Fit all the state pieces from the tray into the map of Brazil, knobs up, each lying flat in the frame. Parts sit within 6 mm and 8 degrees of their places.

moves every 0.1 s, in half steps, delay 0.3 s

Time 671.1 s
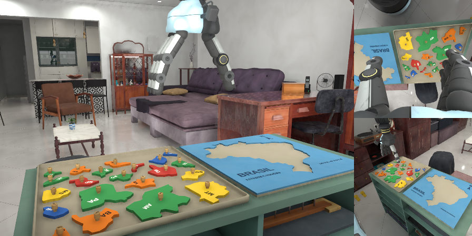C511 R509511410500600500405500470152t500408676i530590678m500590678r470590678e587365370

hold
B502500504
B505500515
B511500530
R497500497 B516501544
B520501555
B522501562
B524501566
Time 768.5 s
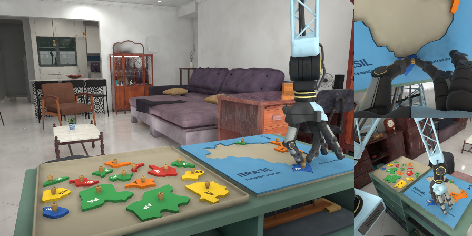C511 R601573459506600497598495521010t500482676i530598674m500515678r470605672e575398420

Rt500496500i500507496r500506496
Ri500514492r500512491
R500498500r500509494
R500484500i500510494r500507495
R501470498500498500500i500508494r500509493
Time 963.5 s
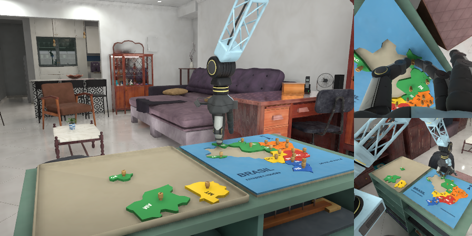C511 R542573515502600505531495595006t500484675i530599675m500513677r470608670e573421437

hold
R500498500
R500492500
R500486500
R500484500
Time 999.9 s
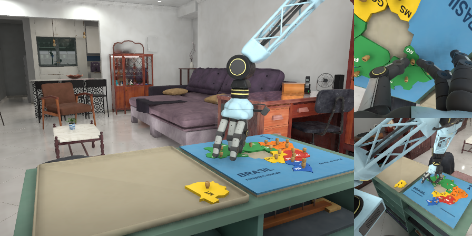C511 R552573483496600495442494419018t500478675i530603672m500520678r470603673e625423443

R497462491t500503501i500504497
R489464480i500501499r500503497
R476474455500498500500i500504496r500502498e490472484
R464484428i500503498e478470485
R457492409i500503497r500504497e464468482
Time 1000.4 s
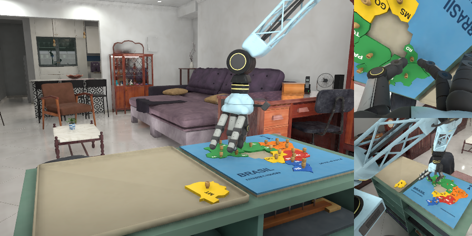C511 R551567482496600495442494419023t500475676i530622660m500521678r470623658e625418439

R451498401i500502498
R450500398498498499500r500502498
R450500398
R450500398500498500500
R450500398500498500500e439476481
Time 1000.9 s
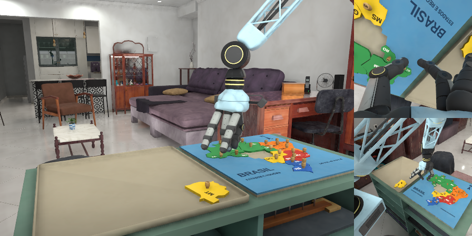C511 R542564463497600496443494418021t500476676i530625657m500521678r470624658e618410435

R450504398
R451508401498498499500
R455510409
R462514421
R474514444499498502500
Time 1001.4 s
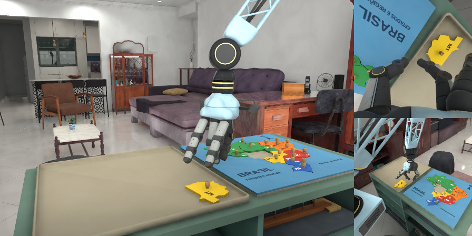C511 R527564433497600496444495417021t500476676i530625657m500521678r470625657e596402428

R482510465
R491504482
hold
hold
hold
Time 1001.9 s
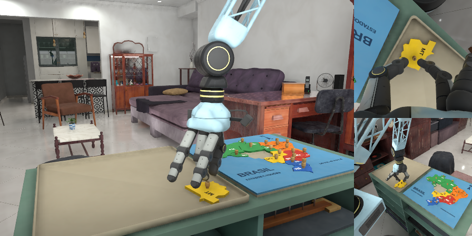C511 R519567417497600496445495417021t500477676i530625657m500521678r470625657e583401425

R499512502e499514510
R499524502
R500528500
R499522497
R500512500
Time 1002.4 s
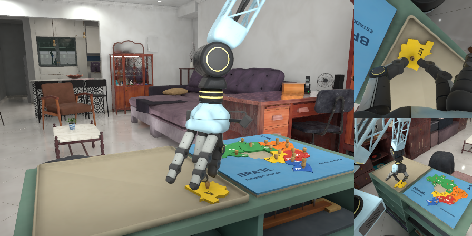C511 R519568417497600495445494417021t500477676i530625657m500521678r470625657e583402426

hold
hold
hold
Rt500504500m500497500
Rt500506500m500495500
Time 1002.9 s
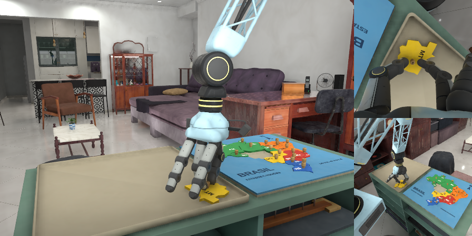C511 R519573417497600495445494417021t500477676i530625657m500521678r470625657e580405427

Rm500495500
Rt500506500m500495500
Rt500501500m500499500
Rt500504498i500497502m500493497r500497502
Rt500507496i500493506m500487494r500493506
Rt500510495i500493506m500483493r500493506
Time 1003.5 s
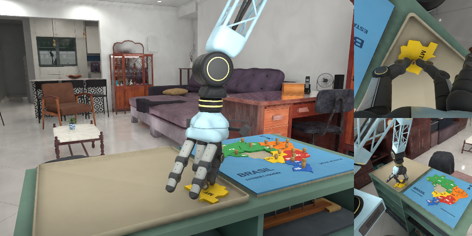C511 R519573417497600495445494417010t500483676i530625657m500517678r470625657e580405427

R500490500i500492506m500485494r500492506
R500476500t500510496i500492506m500485494r500492506
R502464501500504500500t500506498i500492506m500490497r500492506
R506456506500512500500t500503499i500492505m500495498r500492505
R514460517498520499500i500492505r500492505
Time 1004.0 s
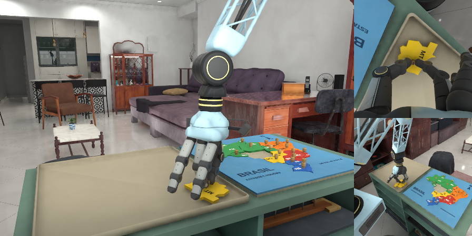C511 R519572417497600495445494417006t500484675i530616664m500514677r470616664e581404427

R524472531498530499500t500505498i500492505m500492497r500492505
R533486542500536500500t500506498i500492505m500490497r500492505
R539494550500538500500t500507498i500492504m500489496r500492504
R543498551500538500500t500508497m500487495r500495502e533494502
R542500553500538500500t500510496i500496502m500486494r500497501e533496502
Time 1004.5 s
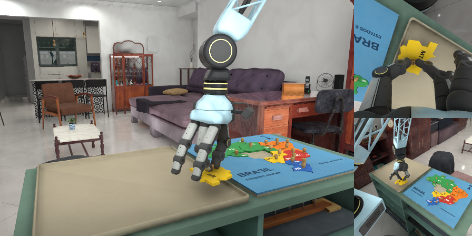C511 R523563422496600495431494428007t500484675i530604672m500515677r470604672e589398423

R542500553500538500500i500496502m500485494r500497501e527496500
R541500550501536498500t500511496m500484494e525496500
R542500553503536499500r500497501
R542500553502538501500
R542498553500538500500
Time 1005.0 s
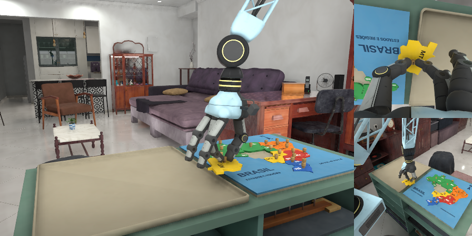C511 R535562437495600497409494460006t500484675i530595676m500514677r470596675e598395423

R543500551500538500500
R540500552500538500500
R540498552501538498500
R543500551501536498500
R542500553502536501500
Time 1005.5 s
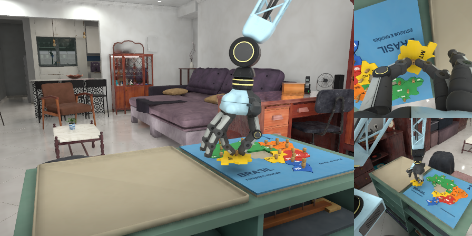C511 R545562450494600499401494491006t500485675i530595677m500514678r470594676e603395423

R543500551502538501500
R542498553500538500500
R540498552500536500500e521508507
R542500553501536498500e518508508
R543502551501538498500e512508508
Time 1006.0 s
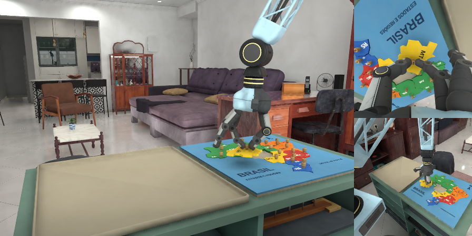C511 R558562465495600501404494529006t500485675i530595677m500514678r470594676e609396424

R541506550500538500500e508510509
R538510547502536501500e505512510
R534512544502536501500e502514513
R527512536500532500500
R520512523501526498500
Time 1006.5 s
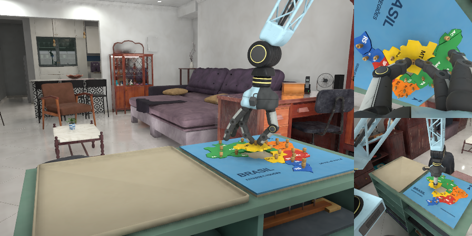C511 R568563478495600502418495557006t500485675i530595677m500514678r470594676e613398426

R510508514501516498500
hold
R500500500502502501500t500508497m500486494
Rt500505498m500492496
R499498497500500500500t500504498i500500499m500493497r500501500
